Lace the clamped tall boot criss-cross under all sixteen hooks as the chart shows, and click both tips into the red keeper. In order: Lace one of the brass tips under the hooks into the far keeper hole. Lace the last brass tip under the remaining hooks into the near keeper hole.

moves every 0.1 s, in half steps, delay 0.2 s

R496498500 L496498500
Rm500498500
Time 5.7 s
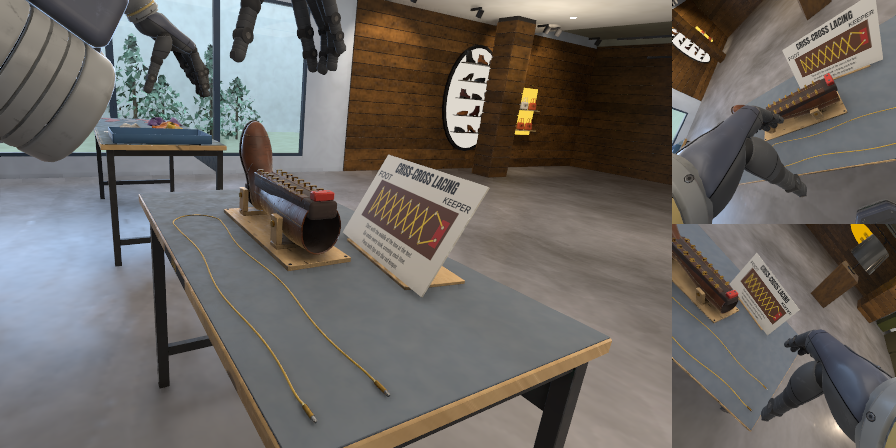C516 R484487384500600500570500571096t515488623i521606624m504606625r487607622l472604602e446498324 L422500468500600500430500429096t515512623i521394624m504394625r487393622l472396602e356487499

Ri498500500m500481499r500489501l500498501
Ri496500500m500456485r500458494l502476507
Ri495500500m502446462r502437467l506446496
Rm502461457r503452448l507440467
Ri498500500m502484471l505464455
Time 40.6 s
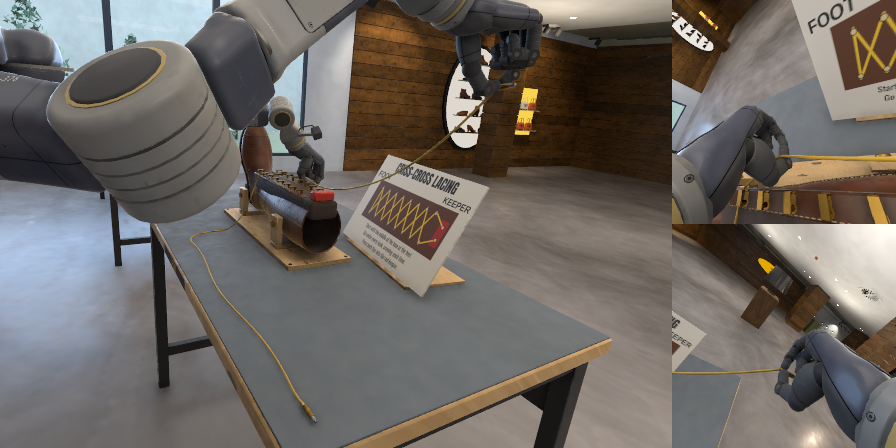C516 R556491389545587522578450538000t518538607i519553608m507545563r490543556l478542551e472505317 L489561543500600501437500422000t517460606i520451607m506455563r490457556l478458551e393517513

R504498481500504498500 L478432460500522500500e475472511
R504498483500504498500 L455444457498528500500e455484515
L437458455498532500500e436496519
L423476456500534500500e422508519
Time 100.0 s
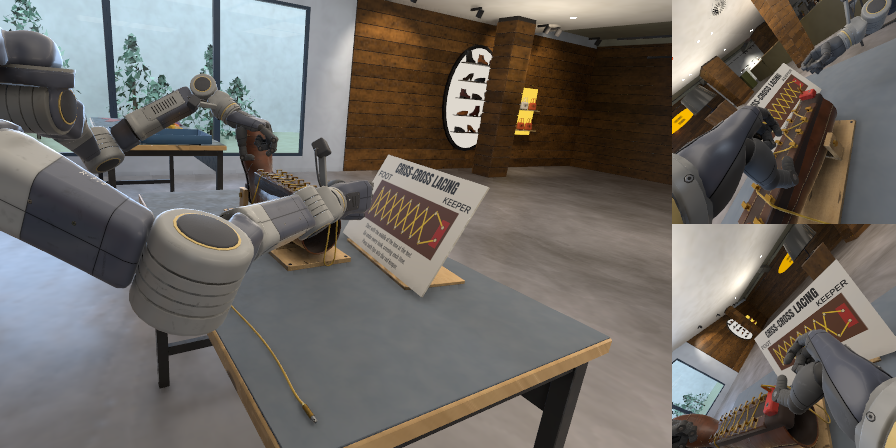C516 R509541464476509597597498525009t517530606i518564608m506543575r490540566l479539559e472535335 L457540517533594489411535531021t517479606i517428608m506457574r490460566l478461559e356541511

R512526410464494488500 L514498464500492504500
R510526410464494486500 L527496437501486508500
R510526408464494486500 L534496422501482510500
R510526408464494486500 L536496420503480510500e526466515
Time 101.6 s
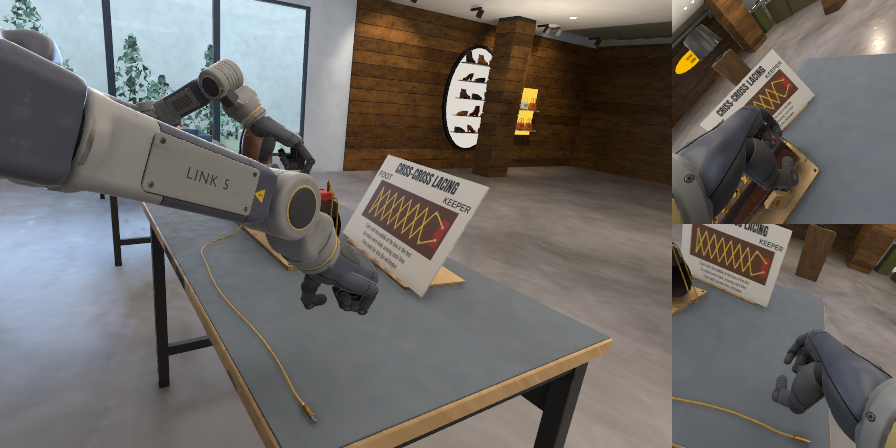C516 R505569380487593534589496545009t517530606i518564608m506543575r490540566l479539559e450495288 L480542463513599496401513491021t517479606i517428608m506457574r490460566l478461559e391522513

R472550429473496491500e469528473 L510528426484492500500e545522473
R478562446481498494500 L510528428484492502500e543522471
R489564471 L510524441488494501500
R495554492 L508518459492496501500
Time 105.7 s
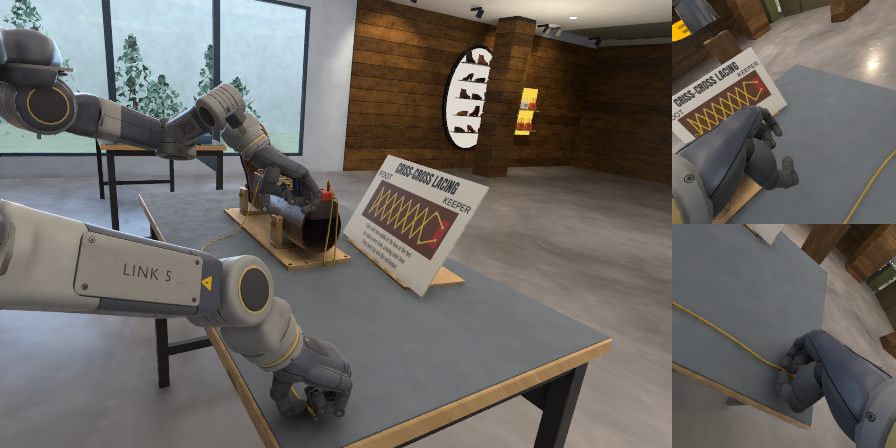C516 R500594359496600506587500550000t518537605i519555607m506544573r490540565l479539558e443512281 L485552437514597478402509480021t517479606i517428608m506457574r490460566l478461559e407530504

R510398497503502492500t500505498i500495497m500500498l500500499e477430496
R517398492506506483500t501506497i501494496e467448492
R521402490506508481500t501507497i502493496m500500499r500501499e462476484
R525402489506508479500i502492496m500500499l501500499e464496482
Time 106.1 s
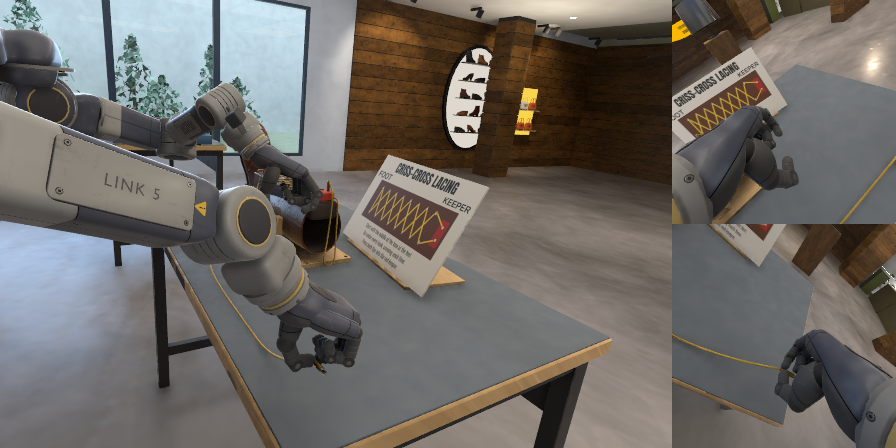C516 R502575359501600508587495549000t518538606i519554608m506543571r490540563l478540557e440497281 L485552437514597478402509480021t517479606i517428608m506457574r490460566l478461559e407530504

R527404489506506479500t501508496i501492495m500500499r500501499e466508480
R525402489506506479500i500491494m500500499r500500499e472510485
R525402489506508479500t501509495i500490494e477498490
R525402489508508479500e483502494
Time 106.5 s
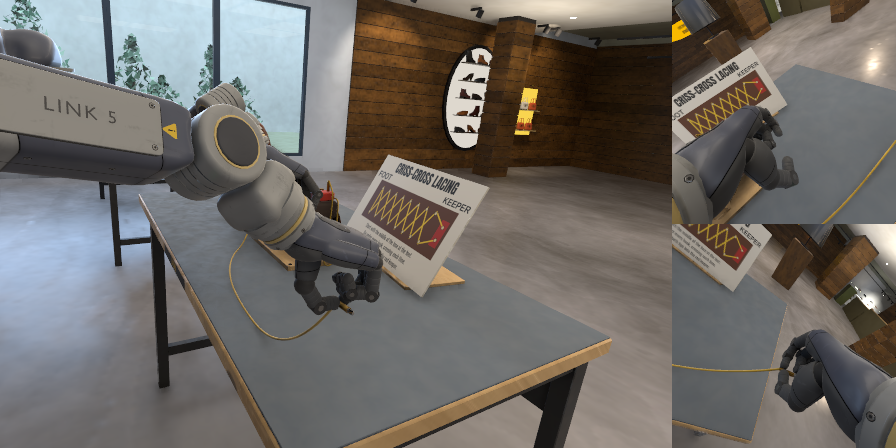C516 R509553356517598512588480544000t518538606i520554608m506543570r490541562l479540556e432494277 L485552437514597478402509480021t517479606i517428608m506457574r490460566l478461559e407530504

R525404489508508479500t501511494i501489493m500500499r500500499l500501499e489512493
R525404489506508479500
R525404489506508479500t501512494i500488492m500500499e500502500
R525406491506508481500e510514501
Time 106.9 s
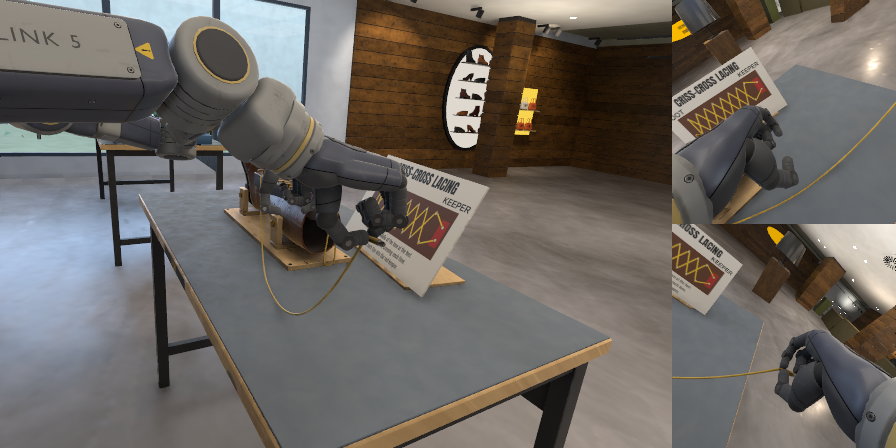C516 R515532354533593515586464537000t518538606i521554608m506544569r490541561l479540555e427495275 L485552437514597478402509480021t517479606i517428608m506457574r490460566l478461559e407530504

R519424492504506485500t503513493i502487491m500500499r500501499l500500499e508506501
R513444495503504488500
R506470497t503514492i503486490
R500490500
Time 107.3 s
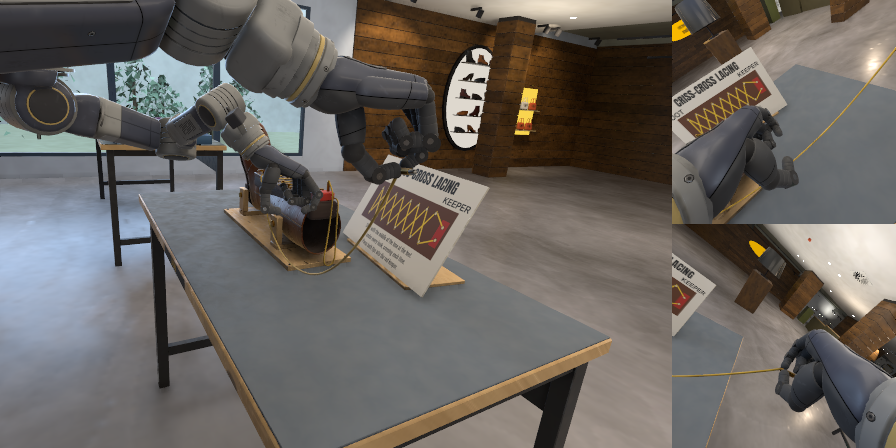C516 R521514352545588517582452531000t517538606i519554608m506544568r490542560l478541554e428496275 L485552437514597478402509480021t517479606i517428608m506457574r490460566l478461559e407530504

R498498500502500498500t502515491i503485489m500501499r500500499
hold
R496500500500500500500t503516491i504484488l500500499
hold
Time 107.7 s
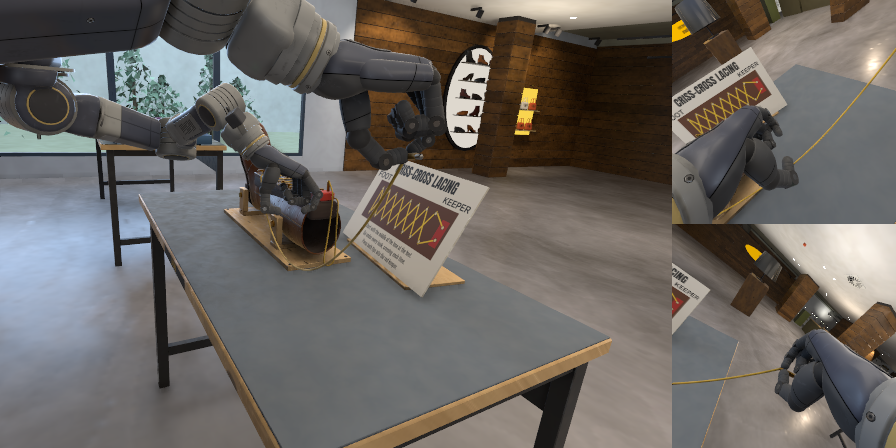C516 R522511352547587518581450530000t518538606i519554608m506544567r490542559l478540554e428495275 L485552437514597478402509480021t517479606i517428608m506457574r490460566l478461559e407530504

Rt503517490i504483487m500500499r500500499
hold
Rt503518489i505482486m500500499
hold
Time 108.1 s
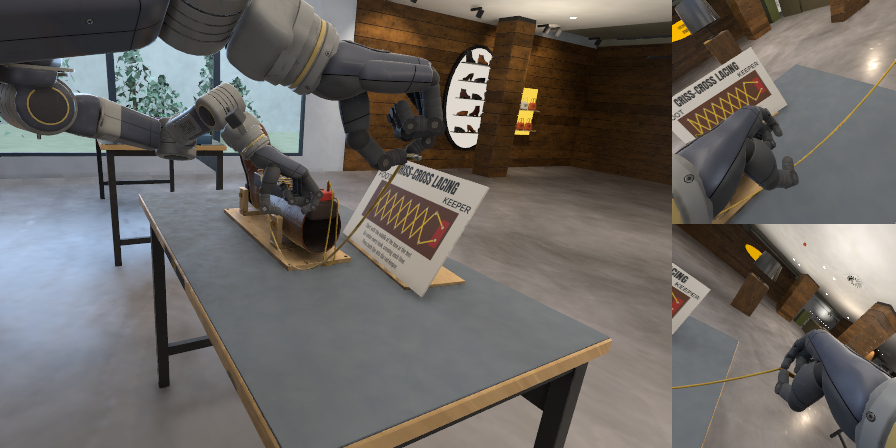C516 R522511352547587517581450530000t518538606i519554608m506545566r490542559l478540553e428496275 L485552437514597478402509480021t517479606i517428608m506457574r490460566l478461559e407530504

Rt503519488i505481485m500500499r500501499l500501499
hold
Rt503520487i505480483m500500499
hold
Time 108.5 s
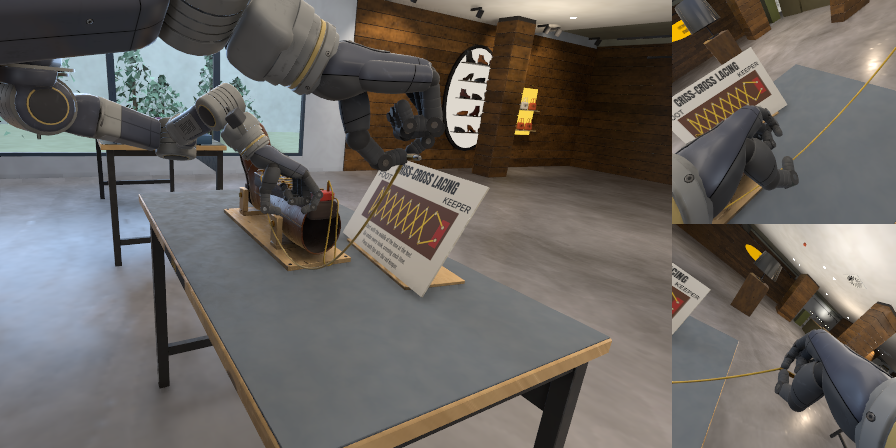C516 R522511352547587517581450530000t518539606i519554608m506545565r490542558l478541552e428496275 L485552437514597478402509480021t517479606i517428608m506457574r490460566l478461559e407530504

Rt503521486i505479482r499500499
hold
Rt503522485i505478481m500500499l501500499
hold
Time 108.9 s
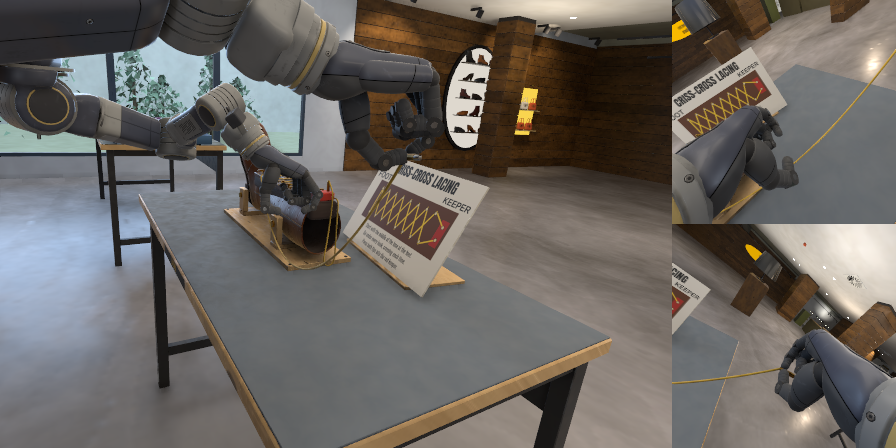C516 R522511352547587517581450530000t518539606i519554608m506544564r490543557l478541552e428496275 L485552437514597478402509480021t517479606i517428608m506457574r490460566l478461559e407530504

hold
hold
hold
hold
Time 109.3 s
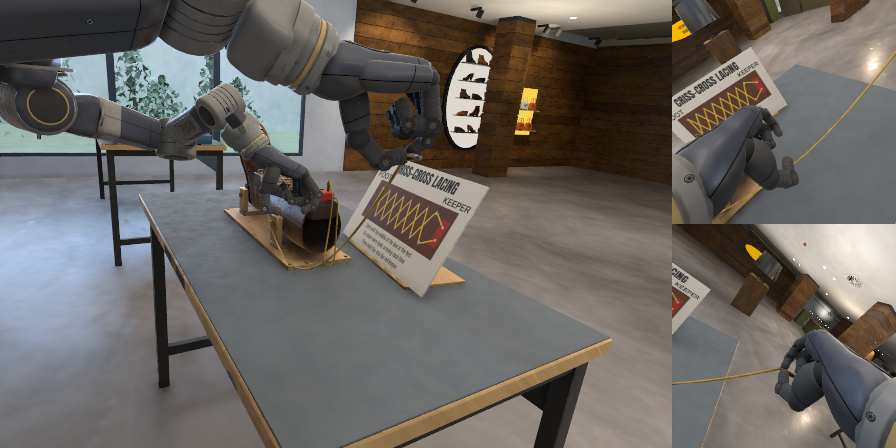C516 R522511352547587517581450530000t518539606i519554608m506544563r489542557l478541551e428496275 L485552437514597478402509480021t517479606i517428608m506457574r490460566l478461559e407530504

hold
hold
hold
hold
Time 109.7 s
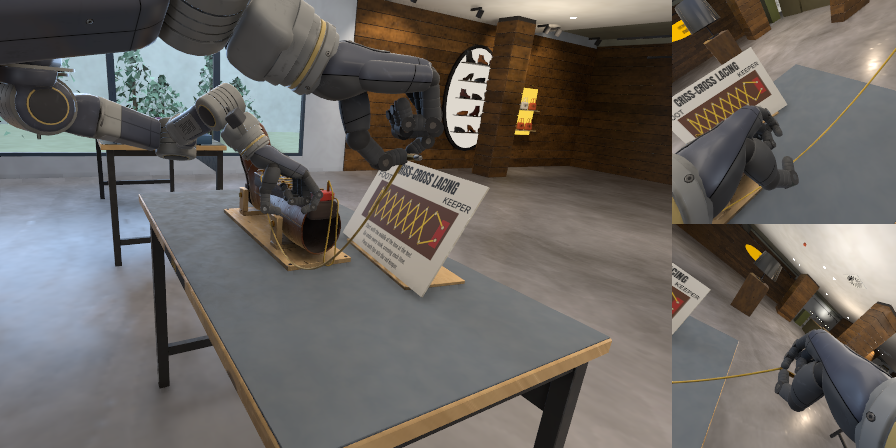C516 R522511352547587517581450530000t518539606i519554608m506544563r489542557l478541551e428496275 L485552437514597478402509480021t517479606i517428608m506457574r490460566l478461559e407530504

hold
L505534506504500504500
L513568509511500507500e505516491
L517582508513500507500e507516489
L515580508513500507500e507518489
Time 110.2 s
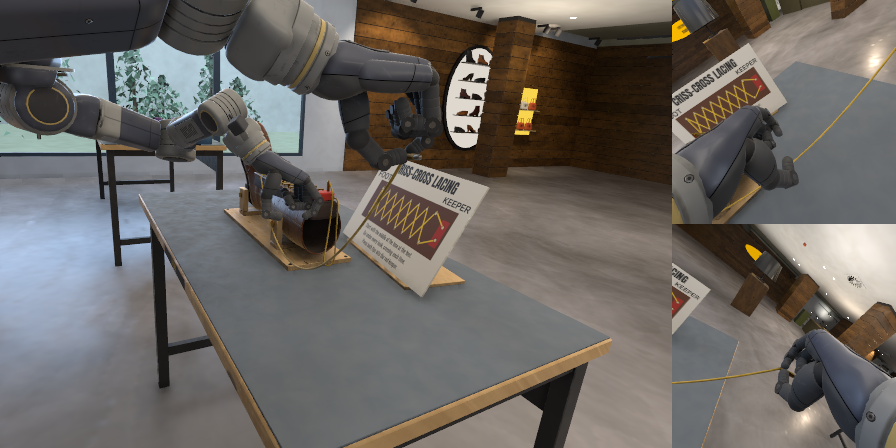C516 R522511352547587517581450530000t518539606i519554608m506544563r489542557l478541551e428496275 L486557437512597480402508480021t517479606i517428608m506457574r490460566l478461559e407531503

Ri505478480m500501499r500501499 L511580505509500505500e503528488
L508580499t500496500i500504500e498534486
L504574496502500500500t500495500i500505500
L502564496i500505500
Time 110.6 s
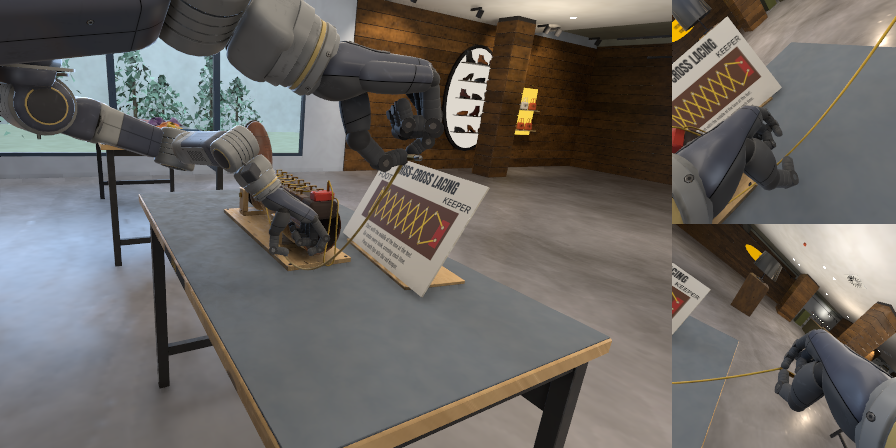C516 R522511352547587517581450530000t518539606i519554608m506545563r490543556l478541551e428496275 L489575439507599488402505481021t517478606i517428608m506457574r490460566l478461559e409535501

L500538498i500505500
Lt500499500i500505500
L496500504t501498500i501505500
Lt501497500i501505500
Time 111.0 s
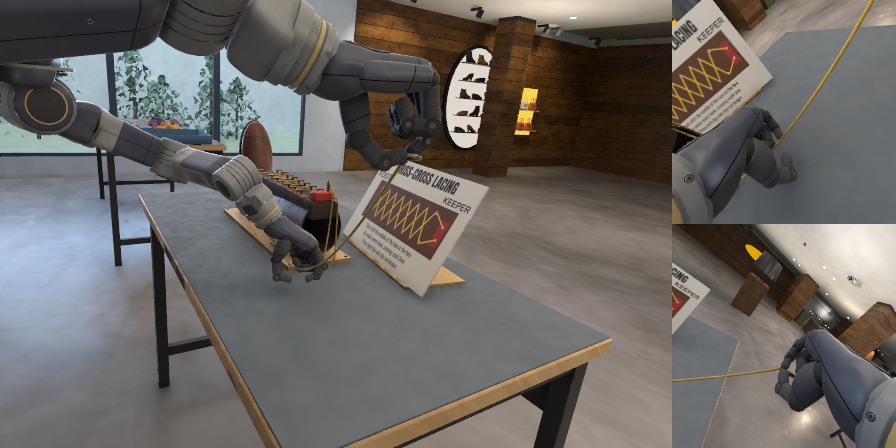C516 R522511352547587517581450530000t518539606i519554608m506545562r490543556l478541551e428495275 L490587438507599489402505481013t517473606i517435608m506457574r490460566l478461559e407542498

L497500506t500496500i500505500
L495500509t500496500i501505500
L493500511t500496500i501505500
L493502513t500497500i501505500
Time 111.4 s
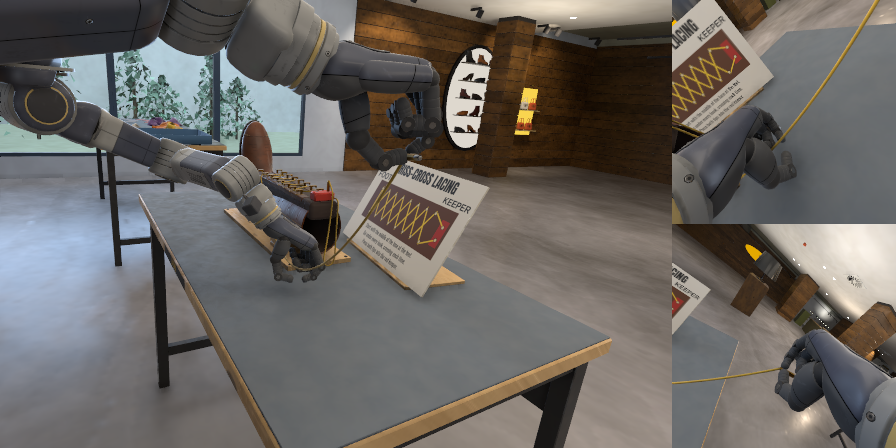C516 R522511352547587517581450530000t518539606i519554608m506545562r490543556l478541551e428495275 L490587439507599489402505481006t518470606i518441608m506457574r490460566l478461559e407542499

L490504521t500497500i500505500
L489504529t500496500i500505499e480496516
Rt503521486i506478479 L490502521t500496500i501505499
L495500509t500496500i501505499
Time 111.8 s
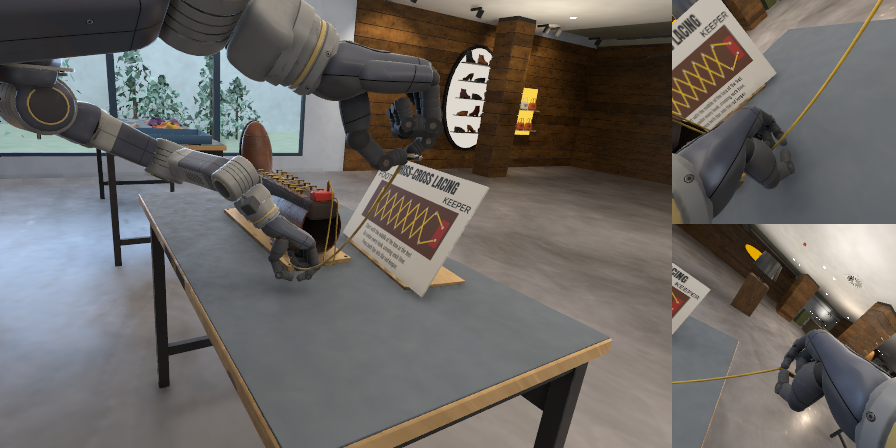C516 R522511352547587517581450530000t518539606i519554608m506545562r490543556l478541551e428496275 L488588443507599489402505481000t518466606i519447608m506457574r490460566l478461559e404543500

Lt500497500
R498498500 Lt500495500
hold
Lt500494499
Lt501498498i500500499
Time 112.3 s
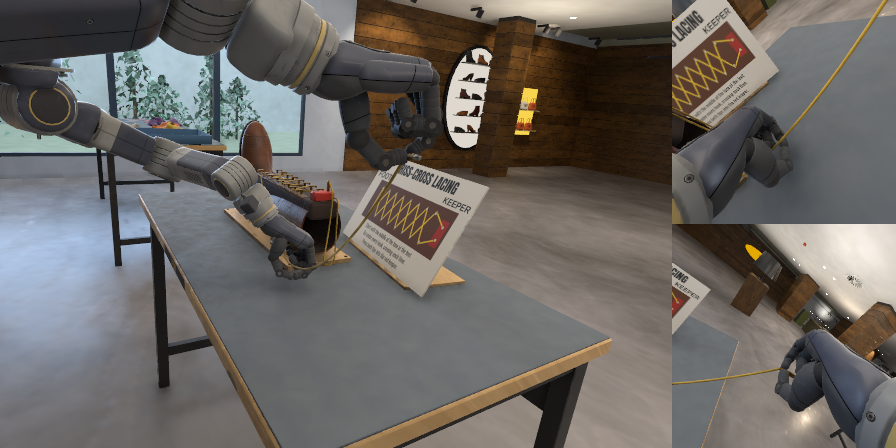C516 R522511352547587517581450530000t518539606i519554608m506545562r490543556l478541551e428496275 L488588445507599489402505481000t517462607i520451608m506457574r490460566l478461559e402542502

Lm500500499r500500499l500500499
Lt501498498i500501498r500500498
Lt500497498i500502498m500500497r500500497l501499498
Lm500500497r500500497l501499498
L493496509i501505498m500500497l500500498
R496500498 L476482537502498502500t502488493i503513492m500500498r500499498l500500498
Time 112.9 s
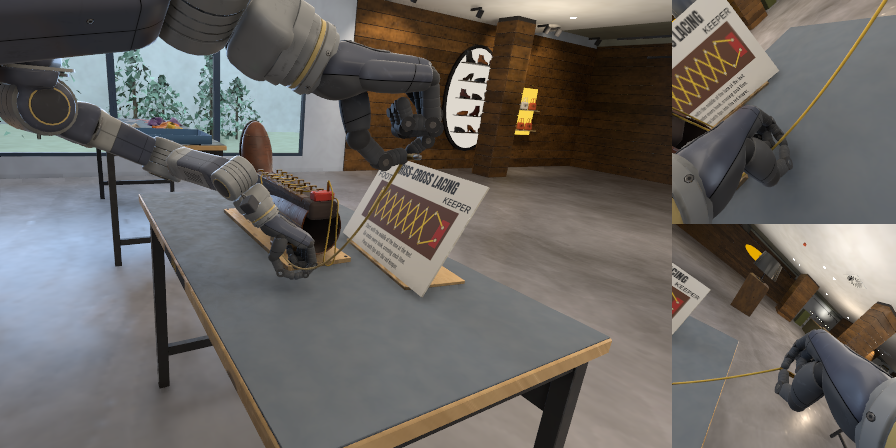C516 R522511352547587517581450530000t518539606i519554608m506545562r490543556l478541551e428496275 L488588445507599489402505481000t517461607i519449608m507456572r490460564l479460558e402542502

L457466565504498504500t504480486i505519485m500500497r500499498l500500498
L448460576506498503500t504476482i505522481m500500497r500500497l501499498e440468541
R496498500 L448460576506496503500m500500497r500500497l501499498e438464539
R501496494500502500500 L450462576505496506500m500500497l500499498e435466533
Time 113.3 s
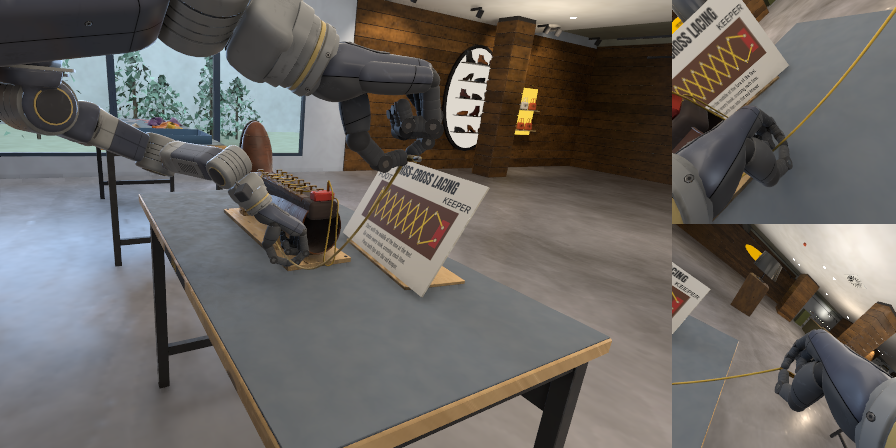C516 R522512352547587517581450530000t518539606i519554608m506545562r490543556l478541551e428496275 L482583454506599491402504480000t517460606i519451607m507456568r490459561l479460555e396540506

R509494487500504500500 L450462578505498506500m500500497r500499498l500500498e433468527
R524492483500506500500 L450462578506498503500r499499498l500500498e430466524
R536492484500506500500 L450464578506498503500m500499498l500499498e430468518
R542492483500508500500 L452466580507498505500r500499498e431470514
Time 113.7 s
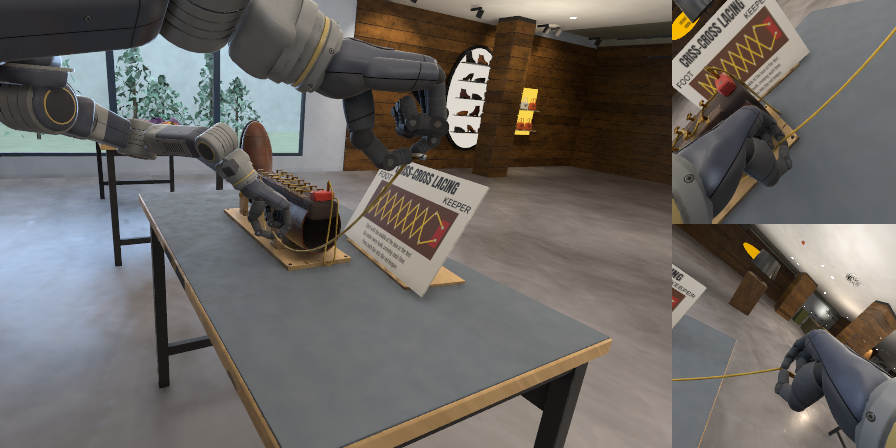C516 R523511350547587516582450529000t518539606i519554608m506545562r490543556l478541551e427495274 L470575471503600495403502478000t517460607i520451608m507456565r490459558l479459553e381533513

R544490483500508498500e534512512 L453470582505498506500r500499499e430472508
R544490481500508498500t503521487i506478478e538524512 L455474583504496504500r500499499e430478504
R542490481500508500500e534516514 L455478587502496502500e429486496
R542490481500508500500e530502515 L457482589500496500500e433490493
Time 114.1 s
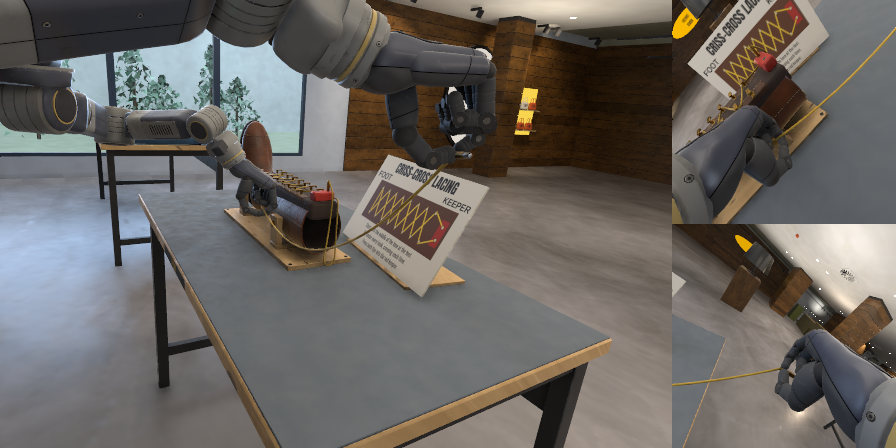C516 R534509346548587514583450524000t518539606i519554608m506545562r490543556l478541551e433496277 L460568489500600500403500476000t517460607i520451608m507455563r490458556l478458551e364526516

R540490484500508500500e526496515 L459486589500494500500e441492490
R539492488500508498500e526494517 L460490591500494500500r500499500e448496488
R537492492500506498500 L462492593500496500500e459498488
R527492509 L462492593500496500500e467498490
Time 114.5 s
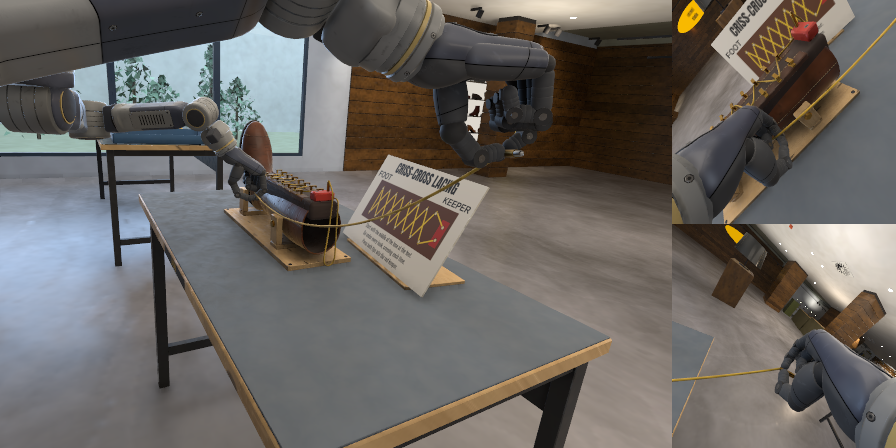C516 R543507342548587511585450519000t518539606i519554608m506545562r490543556l478541551e439498280 L451565508500600500404500472000t517460607i520451608m507455563r490457556l478458551e350524515

R516494533500498500500e535512522 L462494591500492500500e471502489
R499496563498492500500e539520524 L459498583500480500500e477502490
R485498586500486498500e537512526 L456502575500468500500e475498491
R478498597500482498500e533500527 L455498571502464500500e477494492
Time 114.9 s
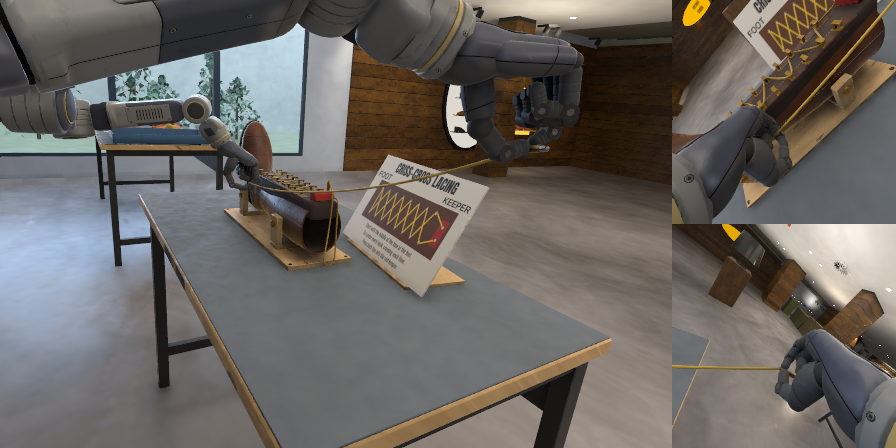C516 R549506347548587511585450519000t518539606i519554608m506545562r490543556l478541551e445498284 L442563528500600500406500467000t517460607i520451608m507455563r490457556l478458551e341524512

R476498597500480500500e535504530 L457494569502462500500e483492494
R478498597500478500500e544522537 L461484569500462500500e492486499
R483498588500480500500e543524540 L466472562500464500500e498480502
R497500565500486500500e532510535 L478448543500462500500e507464507
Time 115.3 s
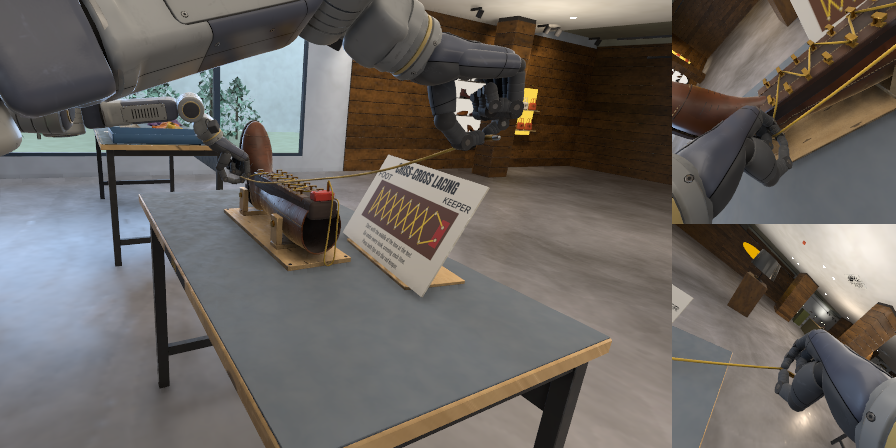C516 R544506368547587517581450531000t518539606i519554608m506545562r490543556l478541551e453499290 L433563544501600500418501443000t517460607i520451608m507455563r490457556l478458551e336523510

R512498535e523500526 L492426519500466500500i505521480e516450514
R530496501502504500500e516498520 L513418493502486500500e528450515
R544496477502508500500e512500515 L538426478502506502500e540458516
R552498464500510500500e509500513 L564446481500520500500e559470522
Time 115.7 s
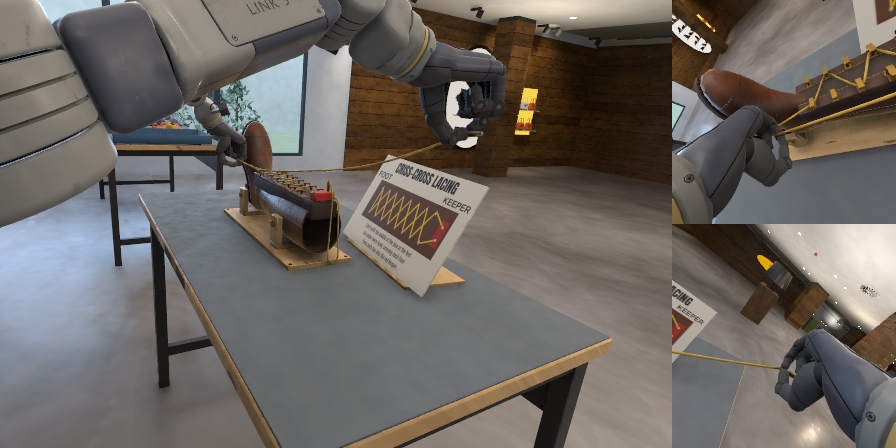C516 R545506381545587521578450537000t518539606i519554608m506545562r490543556l478541551e460502297 L431551551501600500434500425000t517460607i520451608m507455563r490457556l478458551e337515511

R554502464500512500500 L586466493500528500500e575482522
R544500481t502520488i506477477 L596484512500526500500e589492521
R531500505 L598494530500516500500e602496517
R517498526500498498500 L593500542500498498500e608492510
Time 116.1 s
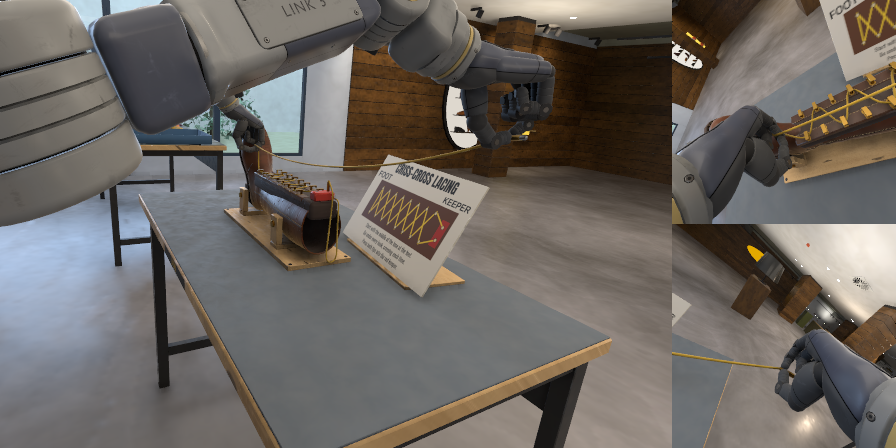C516 R557506374546587518581451531000t518539606i519554608m506545562r490543556l478541551e462501300 L446540549500600500423500436000t517460607i520451608m507455563r490457556l478458551e348509515

R506498540500496498500 L588506549500480498500e605486501
R492498537500494500500 L582522547502470500500
R485496528500494500500 L571532541504470500500
R488498515 L539524522
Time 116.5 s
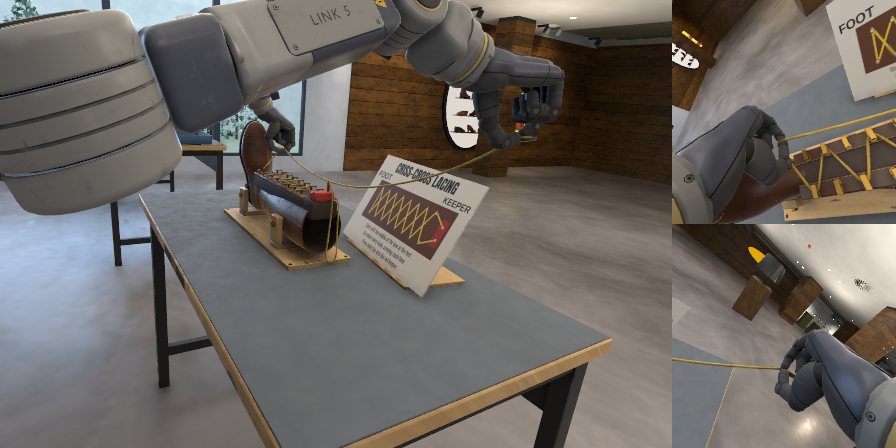C516 R560506381546587518580450533000t518539606i519553608m506545562r490543556l478541551e466501306 L466541559500600499427499432000t517460606i520451608m507455563r490457556l478458551e370507518

R494498503 L509506505502494498500
hold
hold
hold
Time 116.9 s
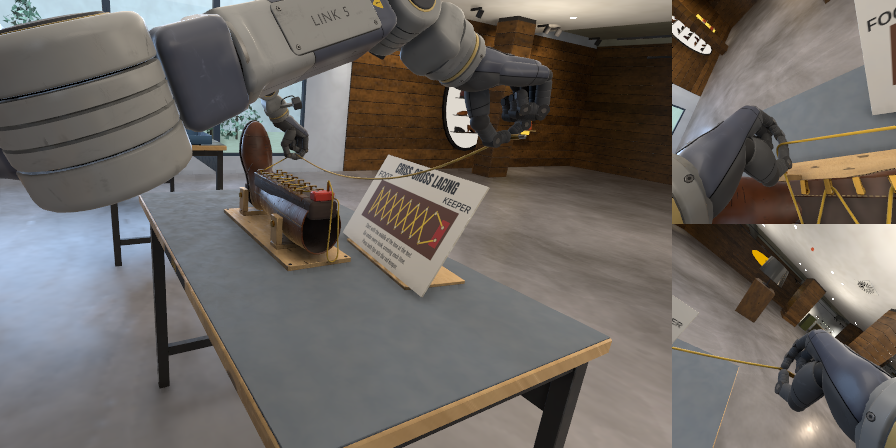C516 R559506384546587519580450534000t518539606i519553608m506545562r490543556l478541551e466501307 L474546563500600500434500425000t517460606i520451608m507455563r490457556l478458551e383507516

hold
L502500498
R498500498
hold
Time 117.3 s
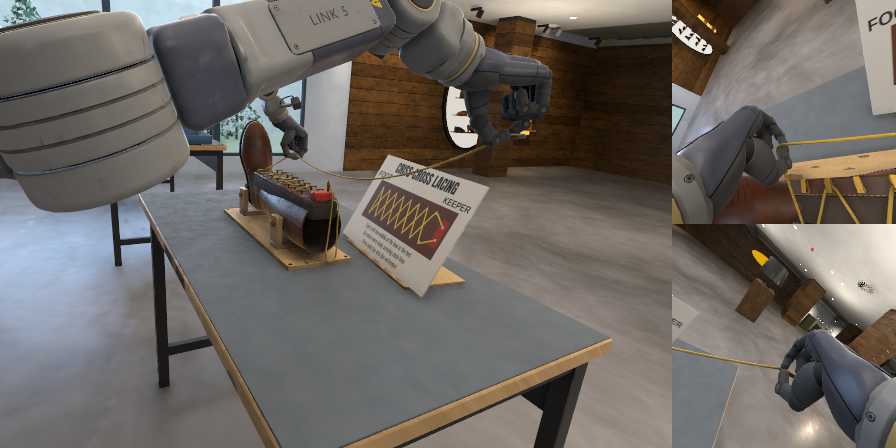C516 R559506384546587519580450534000t518539606i519553608m506545562r490543556l478541551e466501307 L474546563500600500434500425000t517460606i520451608m507455563r490457556l478458551e383507516

hold
hold
hold
hold
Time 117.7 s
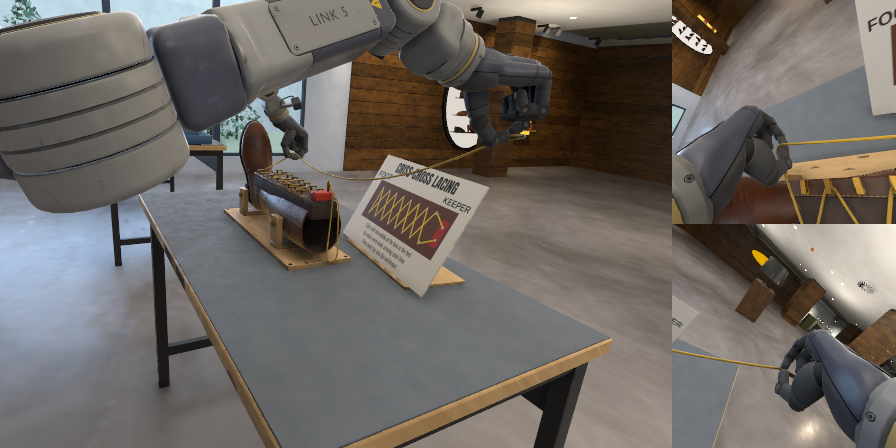C516 R559506384546587519580450534000t518539606i519553608m506545562r490543556l478541551e466501307 L474546563500600500434500425000t517460606i520451608m507455563r490457556l478458551e383507516

hold
hold
hold
hold
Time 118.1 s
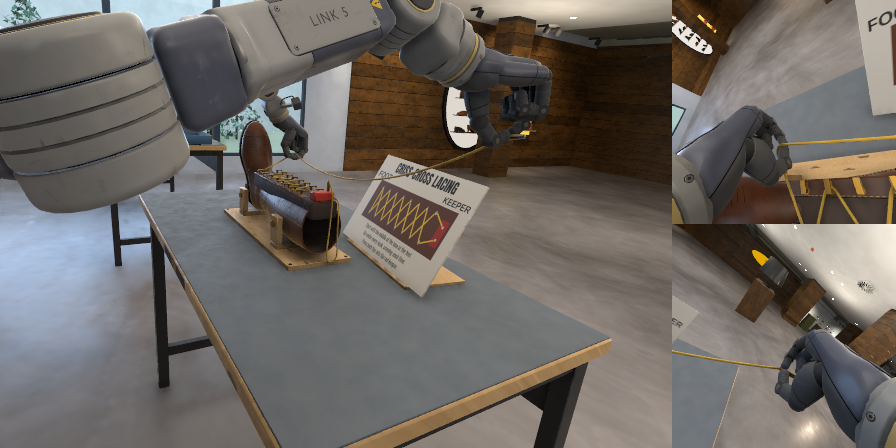C516 R559506384546587519580450534000t518539606i519553608m506545562r490543556l478541551e466501307 L474546563500600500434500425000t517460606i520451608m507455563r490457556l478458551e383507516

hold
hold
hold
hold
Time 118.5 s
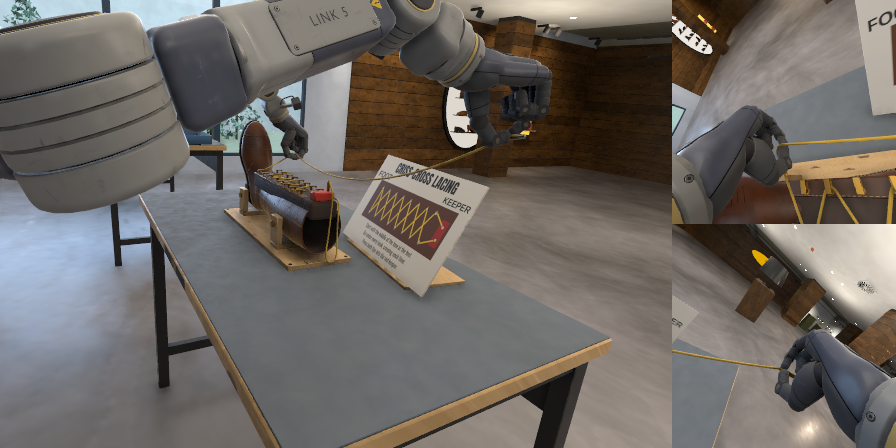C516 R559506384546587519580450534000t518539606i519553608m506545562r490543556l478541551e466501307 L474546563500600500434500425000t517460606i520451608m507455563r490457556l478458551e383507516

hold
hold
hold
hold
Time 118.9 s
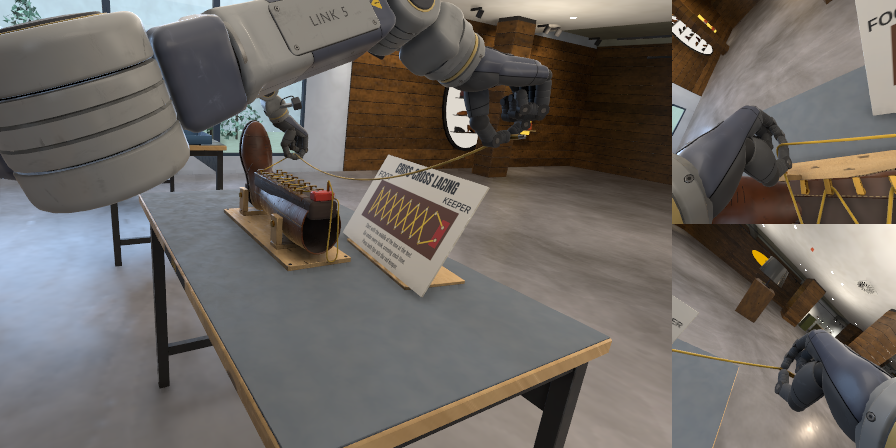C516 R559506384546587519580450534000t518539606i519553608m506545562r490543556l478541551e466501307 L474546563500600500434500425000t517460606i520451608m507455563r490457556l478458551e383507516

hold
hold
Rt502520489i506477476
hold
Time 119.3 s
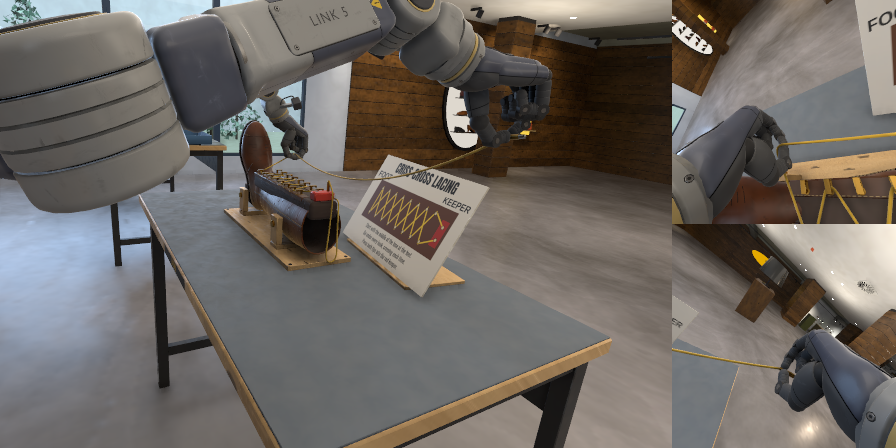C516 R559506384546587519580450534000t518539606i519553608m506545562r490543556l478541551e466501307 L474546563500600500434500425000t517460606i520451608m507455563r490457556l478458551e383507516

hold
hold
hold
hold
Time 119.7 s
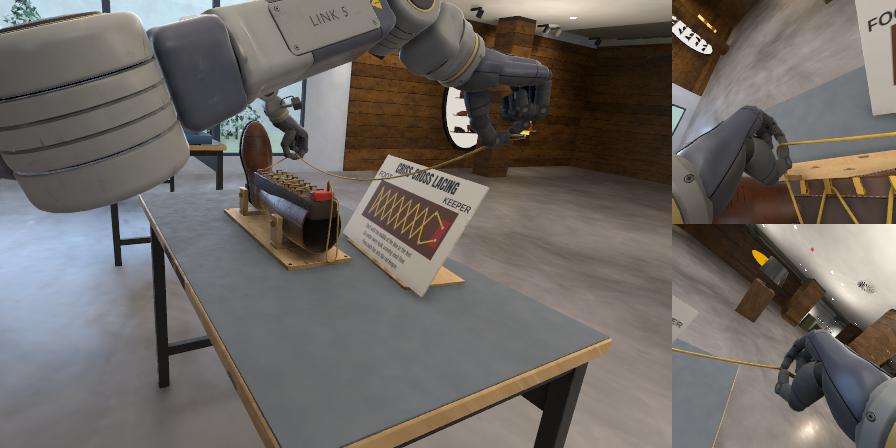C516 R559506384546587519580450534000t518539606i519553608m506545562r490543556l478541551e466501307 L474546563500600500434500425000t517460606i520451608m507455563r490457556l478458551e383507516

hold
hold
hold
hold
